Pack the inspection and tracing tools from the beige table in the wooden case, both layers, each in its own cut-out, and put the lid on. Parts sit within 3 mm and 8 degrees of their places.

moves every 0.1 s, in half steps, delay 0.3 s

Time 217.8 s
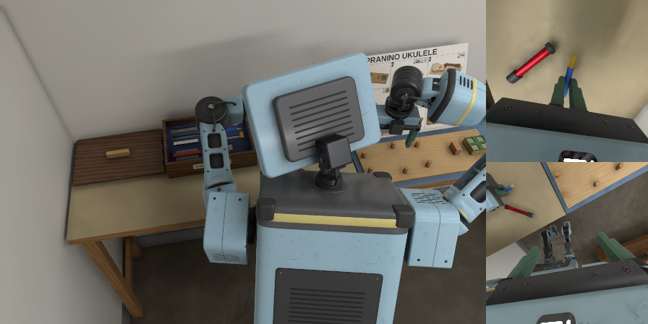C552 R590734442500600501600501492110e660695412 L540788484500600500492500600011e462729469

L377474521498498501500
L375480522498496501500
L373486523e414506445
L373490523501498502500
L375492522501496502500
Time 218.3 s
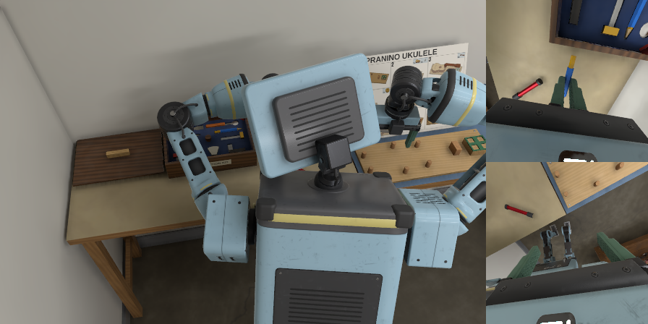C552 R590734442500600501600501492110e660695412 L508776490501600500490500599011e434728457

L373496523
L373500523e448516448
L373504523498498501500e456514451
L377512521500496500500e461518453
L383524521e469520461
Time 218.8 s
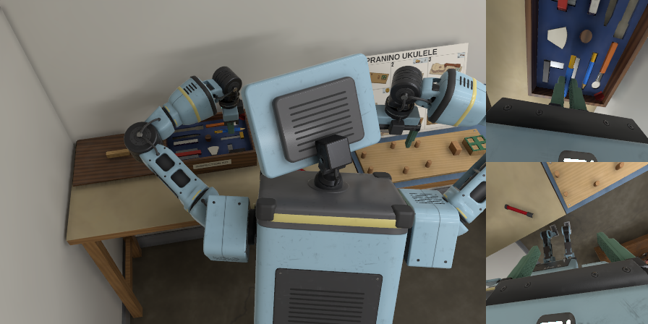C552 R590734442500600501600501492110e660695412 L472774496500600500487500599011e416733442

L404534519501498502500
L432540513
L463536509
L484528504
L496520502
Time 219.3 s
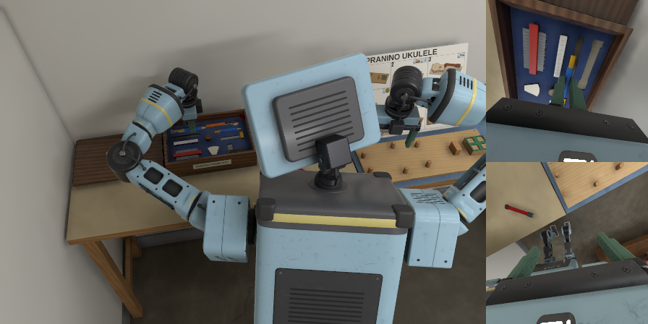C552 R590734442500600501600500492110e660695412 L442780501500600500485500599011e408738432

L500512500
hold
hold
hold
hold
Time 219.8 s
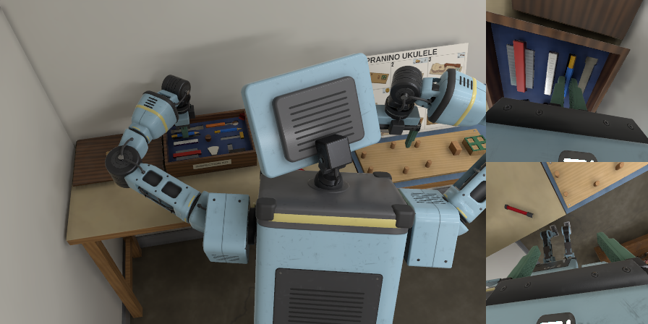C552 R590734442500600501600500492110e660695412 L438786501499600500485500599011e407739431

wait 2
L500502500
L500504500
L500506500
L500506500
L500506500
L500504500
L500504500
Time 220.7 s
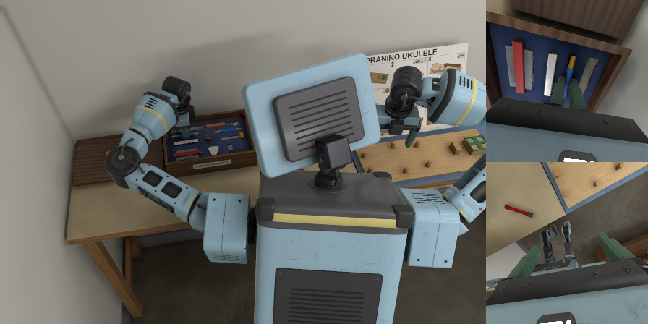C552 R590734442500600501600500492110e660695412 L438787501499600500485500599011e407740431

hold
hold
L500500500500500500504
hold
hold
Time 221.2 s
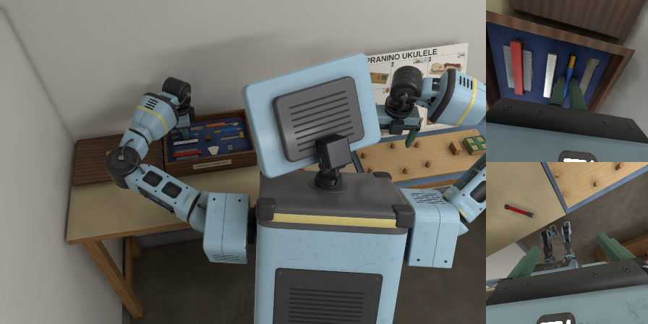C552 R590734442500600501600500492110e660695412 L438788501499600500485500599011e407740431

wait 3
L504488498
L509476496500502500500
L532468489500508500500
L560464477500514500515
L590466467500520500500e513480516
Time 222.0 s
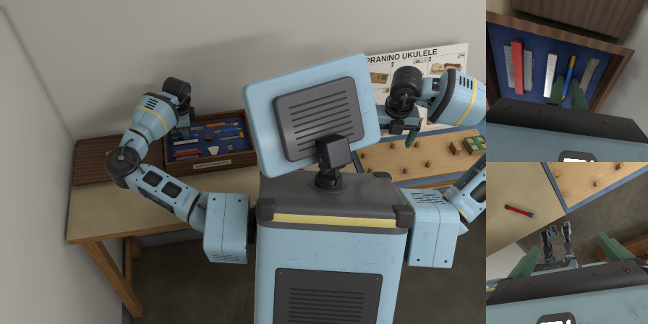C552 R590734442500600501600500492110e660695412 L439786501499600500485500599015e407739431

L611474460500524500500e519478525
L620482456500526500500e527478534
L622490455498528501500
L620494456497526499500
L623496457499526498500
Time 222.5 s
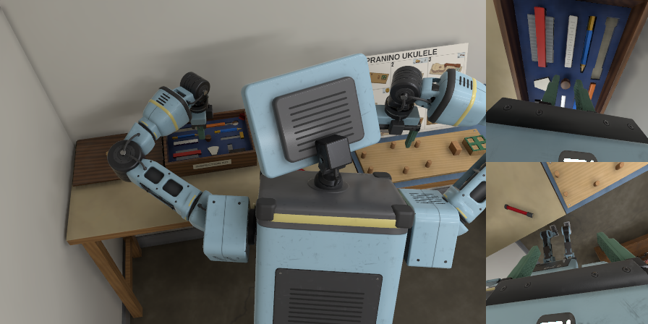C552 R590734442500600501600500492110e660695412 L461777493500600501503499600030e412734437

L620500456499528498500e563478556
L622502455499528498500e569474556
L622504455499526498500e580478557
L623508457500526500500e589484558
L623512457500528500500e597488555
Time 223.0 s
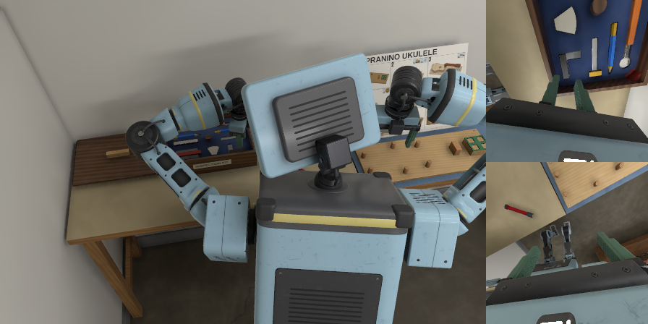C552 R590734442500600501600500492110e660695412 L495776481500600500529500596030e427729452

L619516459499526498500e604490547
L615528459499526498500
L604538463499524498500
L575544473499516498500
L544546486501510497500
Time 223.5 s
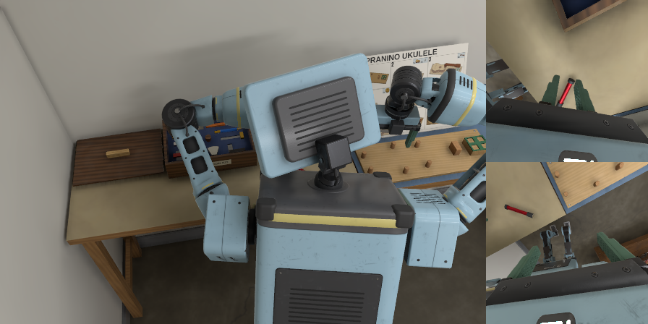C552 R590734442500600501600500492110e660695412 L529779470500600500552500586030e455726466

L519536494
L506524498
L500512500500500500500
hold
hold
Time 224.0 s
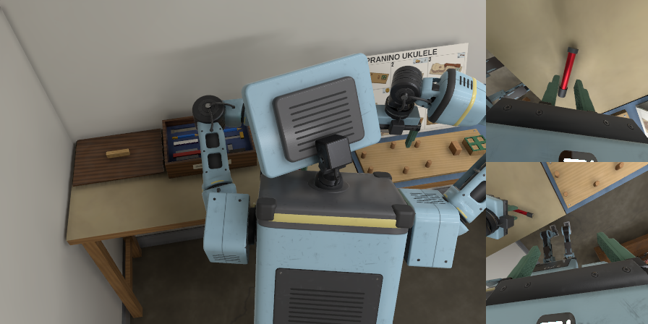C552 R590734442500600501600500492110e660695412 L543790464501600500561500579030e466731470

hold
hold
L500514500
L500526500
L500530500
L500524500
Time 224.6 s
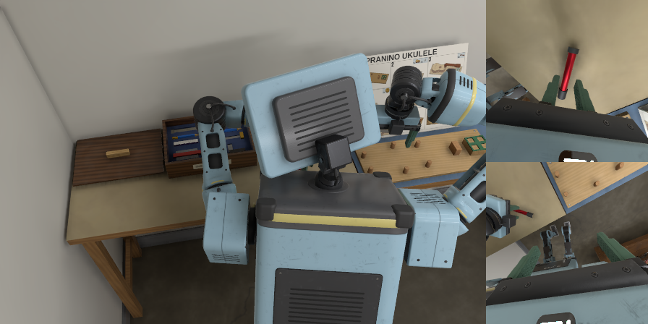C552 R590734442500600501600500492110e660695412 L543792464500600500561500579030e466732471

L500516500
L500510500500500500481
hold
hold
hold
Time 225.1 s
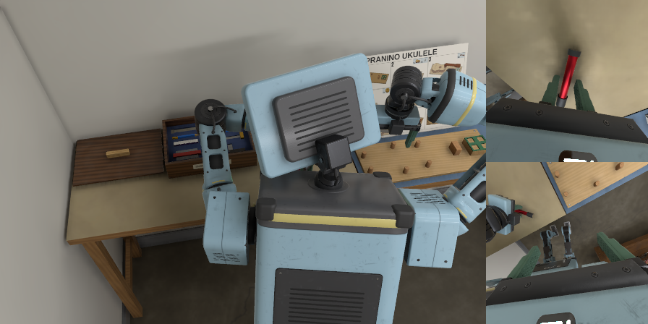C552 R590734442500600501600500492110e660695412 L543798464500600500561500579030e466735471

hold
hold
hold
hold
hold
L500492500500500500495e501486497
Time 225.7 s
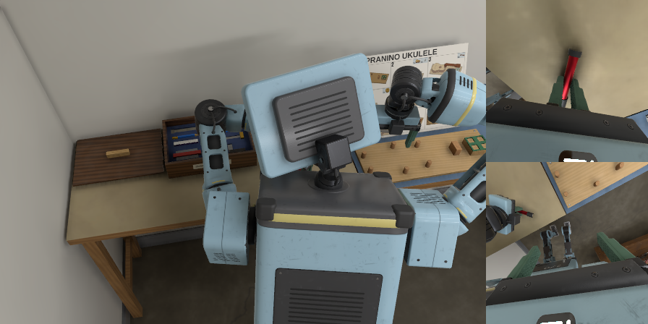C552 R590734442500600501600500492110e660695412 L543798464500600500561500579015e466735471

L498478501
L491456504500498500500
L478436509500494500500
L452426520500488500500
L426428531501484502500
L406442539501480502500
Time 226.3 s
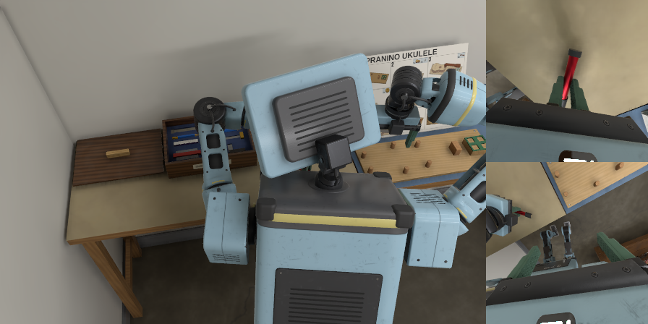C552 R590734442500600501600500492110e660695412 L542791465500600500560500580015e464730470

L395458544500478500500e408490461
L392474547500476500500e408498456
L390482548503474501500e413506454
L391490550503474501500e422512453
L389496551503476501500e427514450
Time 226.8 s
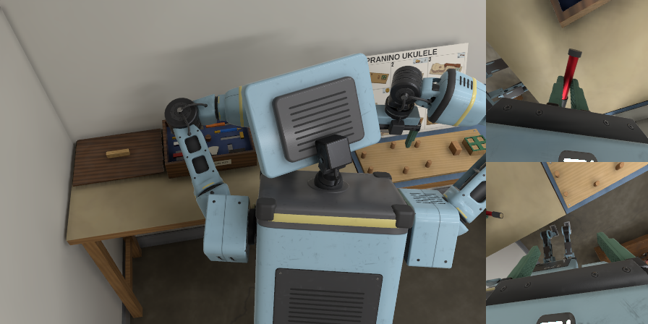C552 R590734442500600501600501492110e660695412 L518775475500600501545499589015e440726460

L388500549501476502500
L388502549503476501500
L391504550502476499500
L389506551502474499500
L391508550503474501500e468512466
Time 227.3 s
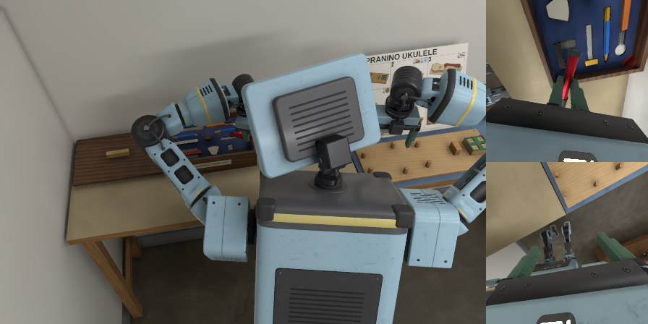C552 R590734442500600501600501492110e660695412 L487774488500600502523498597015e421730446

L391512550503476501500e474508470
L395516550503476501500
L399520549502476499500
L419524540502482499500
L439528530503486501500
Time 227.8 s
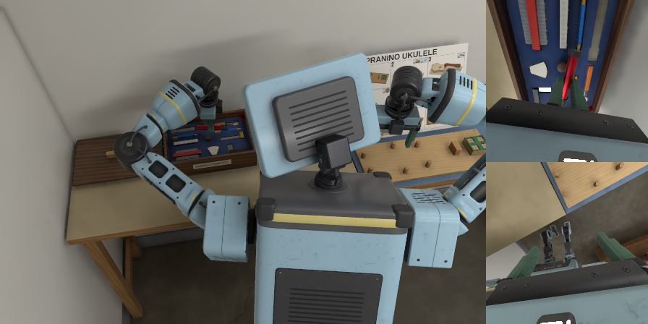C552 R590734442500600501600500492110e660695412 L456776502499600504499496600015e412735437

L466526518503492501500
L485520511
L495514504
L499510503
hold
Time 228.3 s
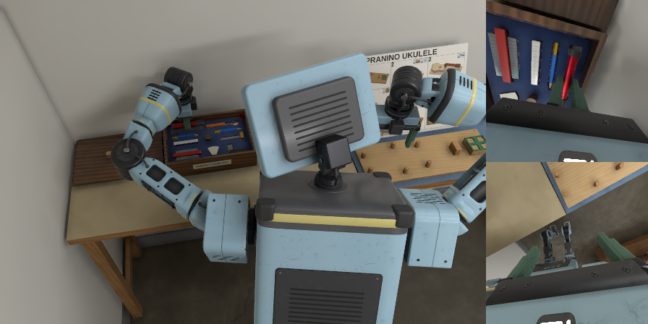C552 R590734442500600501600500492110e660695412 L439783510499600505485495599015e411738436

L502502499
L502500499
L500500500500498500500
hold
hold
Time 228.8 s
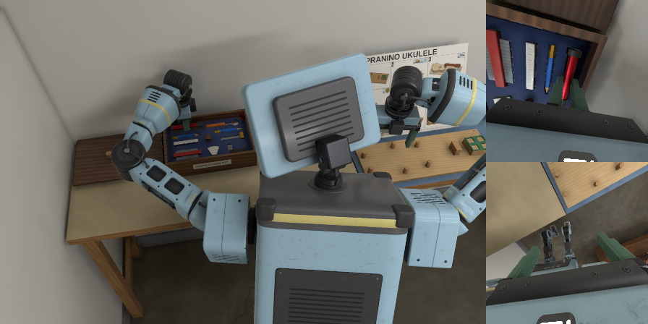C552 R590734442500600501600500492110e660695412 L439785510499600505485495599015e411739436

hold
L500500500
L500504500
L500508500
L500508500
L500506500
L500504500
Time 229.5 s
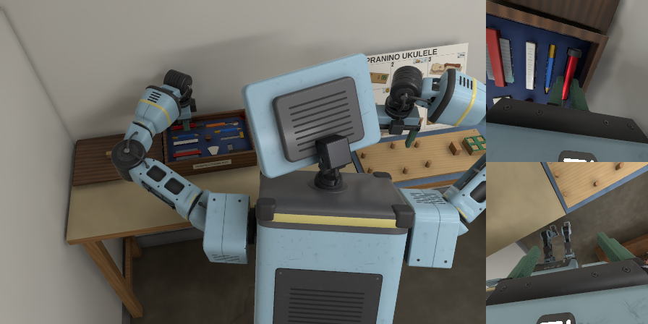C552 R590734442500600501600500492110e660695412 L438786510499600505485495599015e411739436

hold
L500502500
hold
L500500500500500500510
L500500500500500500504
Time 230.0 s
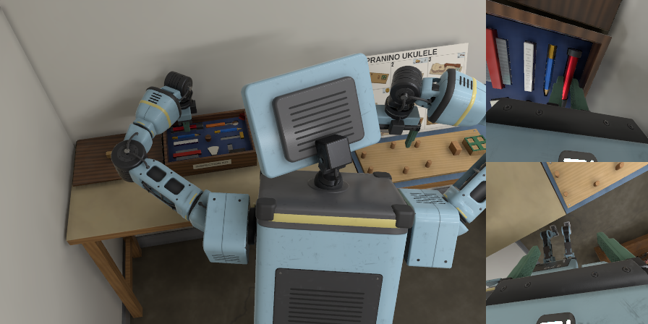C552 R590734442500600501600500492110e660695412 L439787510499600505485495599015e411739436

hold
hold
hold
hold
hold
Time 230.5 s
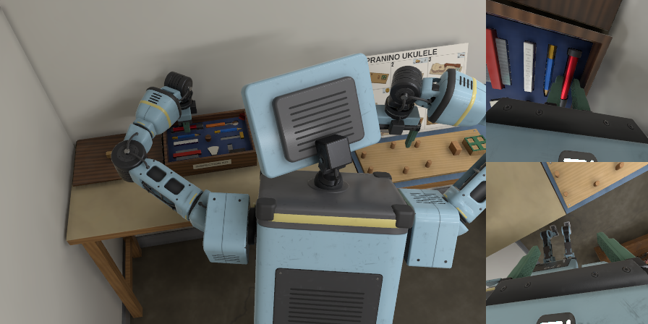C552 R590734442500600501600500492110e660695412 L439787510499600505485495599019e411739436

hold
hold
L499488498
L497476497
L482460492
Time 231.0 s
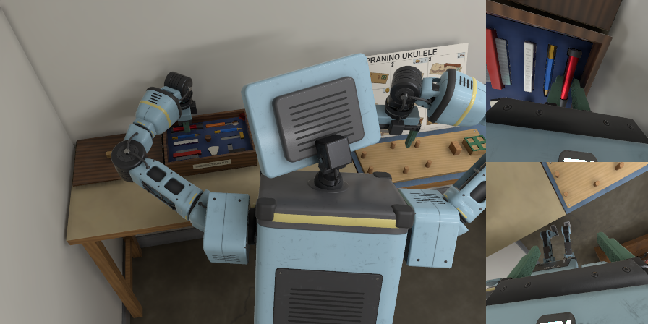C552 R590734442500600501600500492110e660695412 L439787510499600505485495599019e411739436

L463452485499500498511
L432462472497500499500
L405480464e473498451
L388500460497500499500
L384514460496500500500
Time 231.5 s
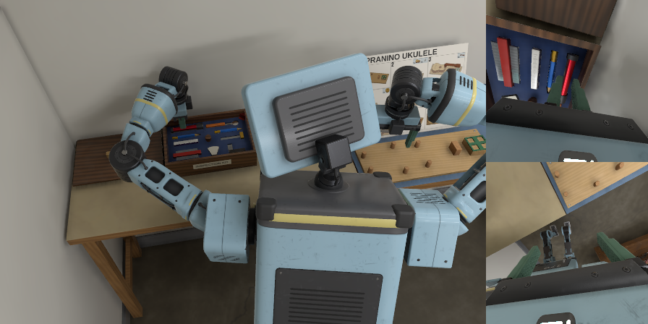C552 R590734442500600501600500492110e660695412 L433778508499600505485495599028e408738432

L382524461
L384530462496500502500
L389532462
L397528465498500501500
L421522472
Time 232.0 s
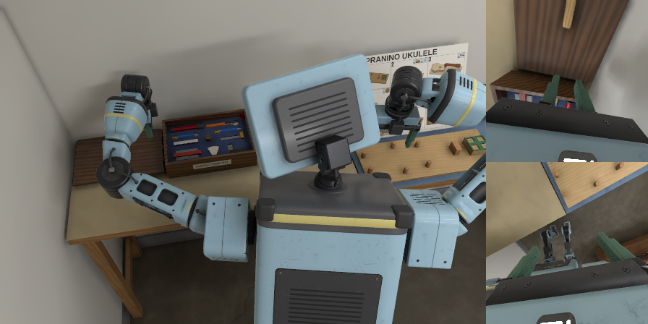C552 R590734442500600501600500492110e660695412 L401780496499600502485498599030e401742419

L445518482498500501500
L468514490
L483512496
hold
hold
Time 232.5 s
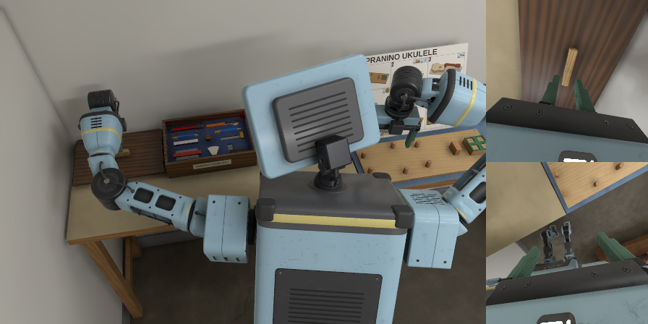C552 R590734442500600501600500492110e660695412 L379787489499600499485500599030e400744415

L500500500
hold
hold
L498514501
L496528502
L496532502
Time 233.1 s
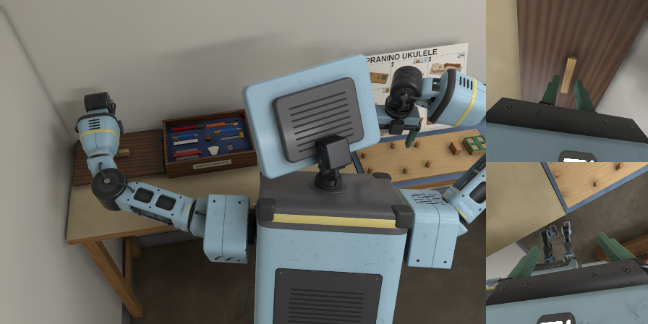C552 R590734442500600501600500492110e660695412 L378788488499600499485500599030e400744415

L498528501e498500496
L500518500e498498496
L500510500500500500470e499500498
Le499500498
hold
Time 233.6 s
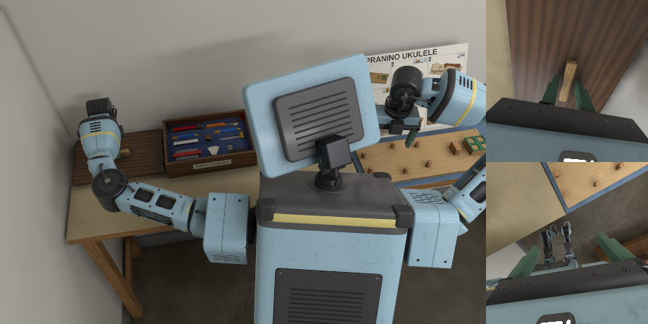C552 R590734442500600501600500492110e660695412 L377795488499600499485500599030e400745415

L500500500
L500498500
L500490500
L500476500
L502454499
L502430499
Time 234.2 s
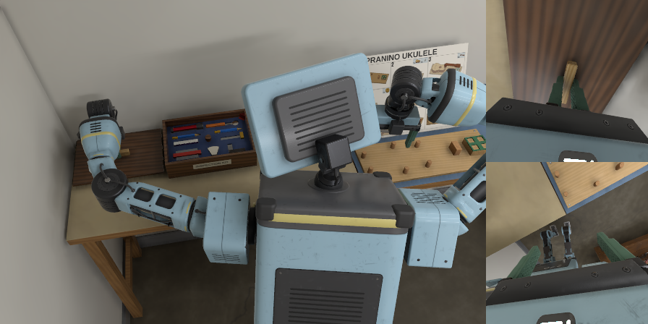C552 R590734442500600501600500492110e660695412 L377795488499600499485501599016e400745415

L504414500
L514408503
L541424505
L570446506
L594470506498500501500
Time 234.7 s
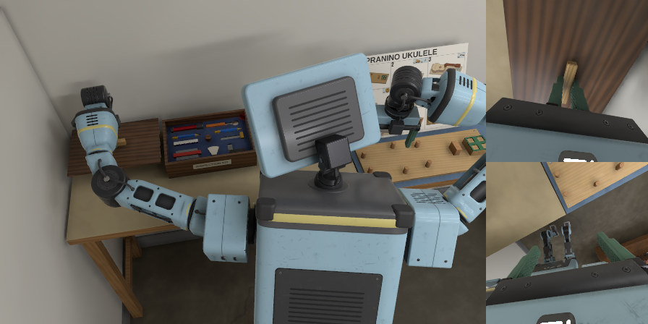C552 R590734442500600501600500492110e660694412 L378777489499600499485500599016e401741417

L608486509e503492503
L612496509e504490509
L612496509498502501500
L612498508
L612498509497500499500
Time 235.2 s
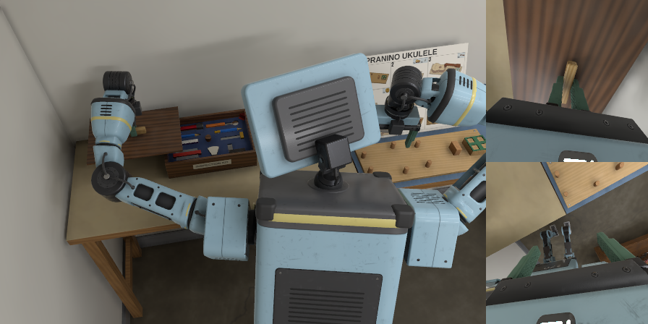C552 R590734442500600501600500492110e660695412 L404769491499600499484501599016e401739418

L612500509497500499500
L612500509e523480540
L610502508
L605502508498500501500
L592506507
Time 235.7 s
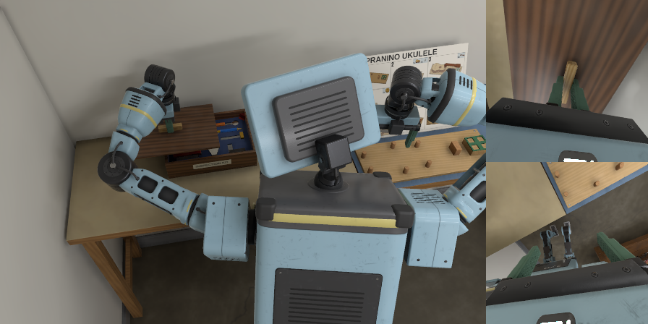C552 R590734442500600501600500492110e660695412 L434769494498600497484502599016e406736427

L574508506
L549510503
L529512501
L513510501
L504508500
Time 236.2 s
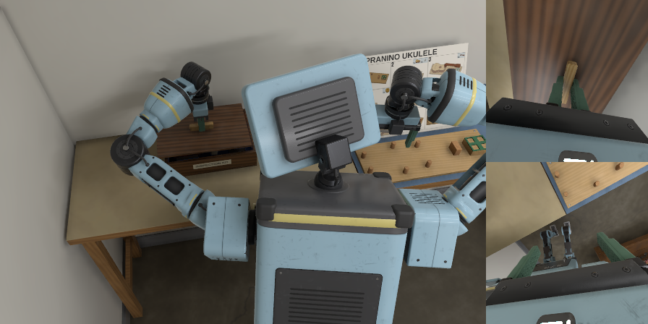C552 R590734442500600501600500492110e660695412 L457771496498600496484503599016e413733437

hold
hold
hold
hold
hold
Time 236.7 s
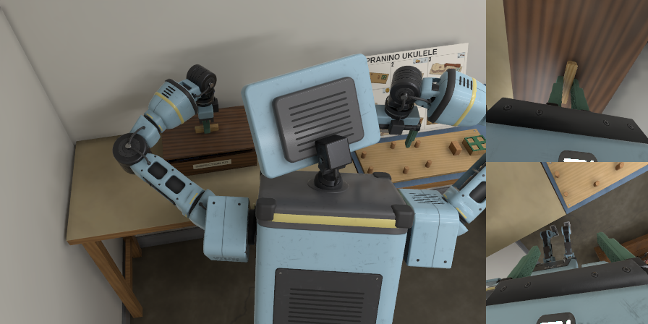C552 R590734442500600501600500492110e660695412 L459773496498600496484503599016e413734438

L500498500498500501500
L500500500
L500504500
L500506500
L501504502
L501504502
L503504503
L503502501502500499500
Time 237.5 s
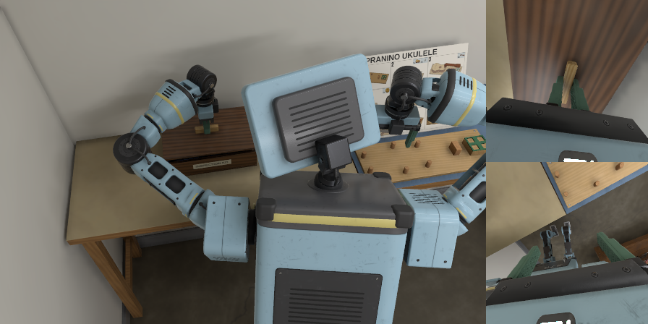C552 R590734442500600501600500492110e660695412 L459775496497600496484504599016e413734439

L501502502504500498500
L500504500506500498500
L500506500
L500504500504500498500
L499502498
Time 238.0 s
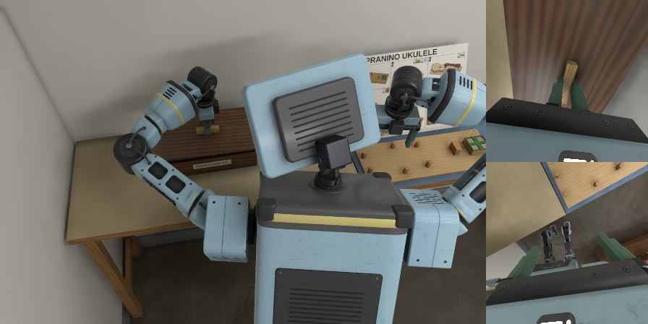C552 R590734442500600501600500492110e660695412 L459776496498600497485502599016e412735438

L499504498502500499510
L500502500500500500508
hold
hold
hold
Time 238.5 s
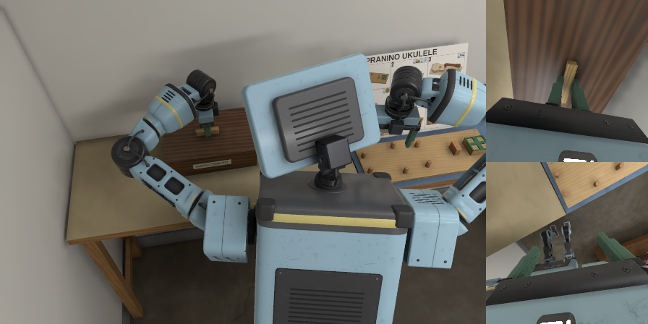C552 R590734442500600501600500492110e660695412 L459778496499600500485500599026e412736437

hold
L499490498
L498476496500500500540
L498454490500500500540
L499432477500500500538e498474490
L497414456e491472478
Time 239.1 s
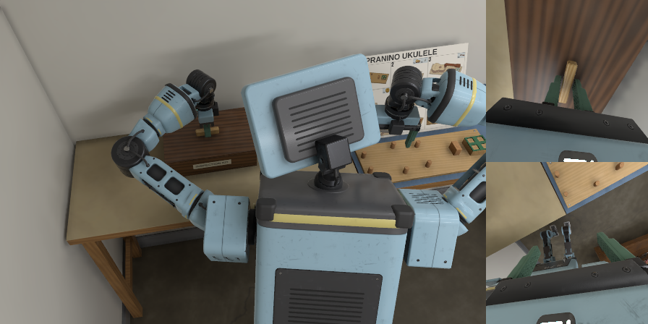C552 R590734442500600501600500492110e660695412 L459776496499600500485500599025e412735437

L495406435e488470470
L494412422
L494418422499500498500
L493440436e487476464
L496458454e492468466
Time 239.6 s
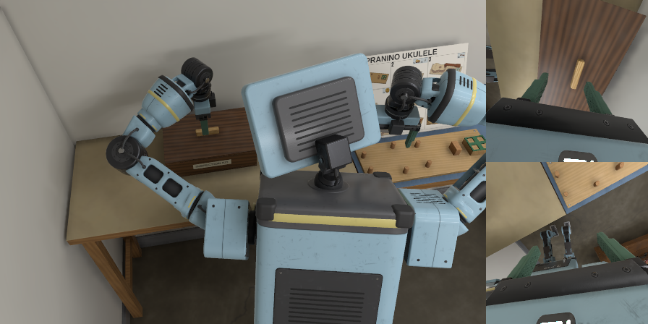C552 R590734442500600501600500492110e660695412 L458755485499600500485500599070e409728431

L498478475e497482482
Le500492496
hold
hold
hold
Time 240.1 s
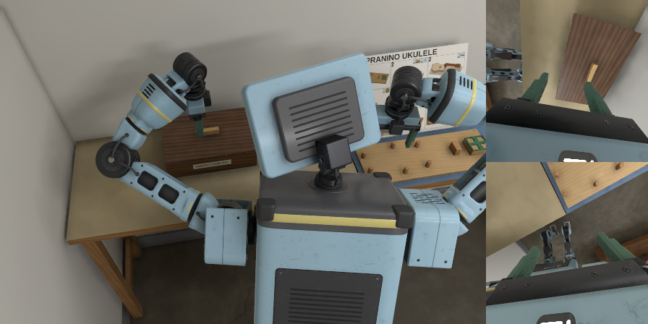C552 R590734442500600501600500492110e660695412 L457742472500600500484500599070e407723424

hold
hold
hold
hold
hold
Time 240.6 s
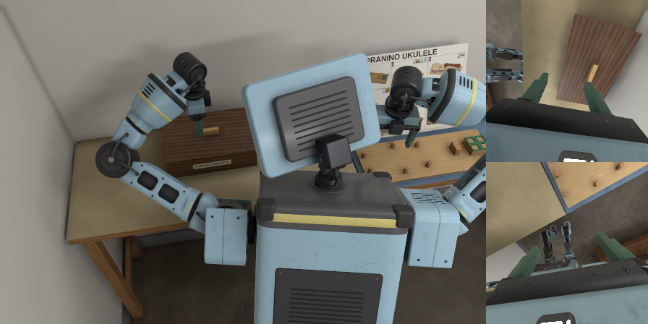C552 R590734442500600501600500492110e660695412 L457742472500600500484500599070e408723424

hold
hold
hold
hold
hold
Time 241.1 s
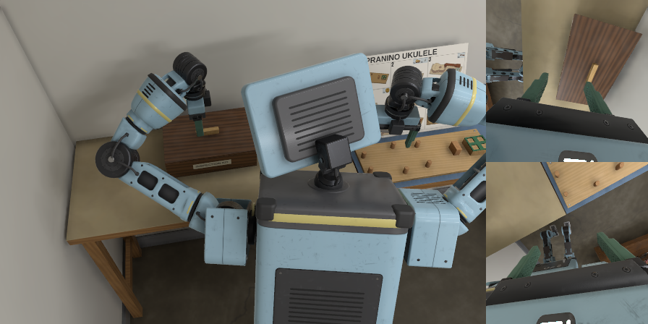C552 R590734442500600501600500492110e660695412 L457742472500600500484500599070e408723424

done
